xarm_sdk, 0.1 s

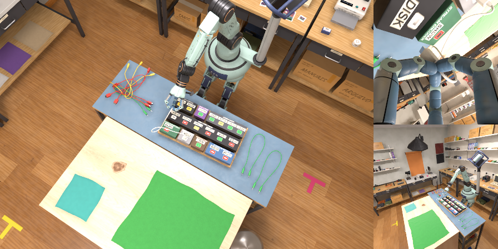R 520 -64 140, 71 6 -70, 66 30 69, 1, tips 0 -6 131, 9 4 133, -8 4 133. Base. Camera 1095 351 1626, -34 -18 -92, -52 85 2
arm.set_servo_cartesian([520.3, -64.0, 139.7, 135.2, 10.1, 104.5])
arm.set_gripper_position(4)
arm.move_thumb(0.0, -6.2, 130.5)
arm.move_index(9.0, 3.7, 133.1)
arm.move_middle(-8.3, 3.7, 132.8)
base.move(0.0, 0.0, 0.0)

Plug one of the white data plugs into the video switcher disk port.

arm.set_servo_cartesian([526.0, -53.8, 112.9, 133.5, 3.0, 103.2])
arm.set_gripper_position(0)
arm.move_thumb(0.0, 0.8, 125.4)
arm.move_index(-5.4, -3.0, 121.4)
arm.move_middle(6.1, -3.6, 121.2)
base.move(-0.1, 0.1, 0.0)
